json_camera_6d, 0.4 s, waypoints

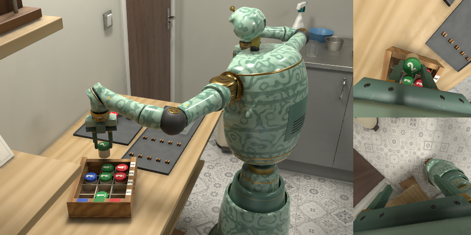R 361 -264 2205, -1 88 48, 72 34 -61, 110. L -277 104 1549, -1 87 49, 99 -5 9, 43. Base. Camera 1820, 1 -88 -48
{"right": {"position": [0.361, -0.264, 2.205], "rotation": [0.698, -0.341, 0.630, 0.716, 0.343, -0.608], "gripper": 0.110}, "left": {"position": [-0.277, 0.104, 1.549], "rotation": [-0.102, -0.487, 0.867, 0.995, -0.045, 0.092], "gripper": 0.043}, "base": [0.000, 0.000, 0.000]}

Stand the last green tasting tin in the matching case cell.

{"right": {"position": [0.360, -0.264, 2.205], "rotation": [0.698, -0.341, 0.630, 0.716, 0.343, -0.608], "gripper": 0.110}, "left": {"position": [-0.265, 0.154, 1.461], "rotation": [-0.522, -0.417, 0.744, 0.853, -0.249, 0.459], "gripper": 0.033}, "base": [0.000, 0.000, 0.000]}
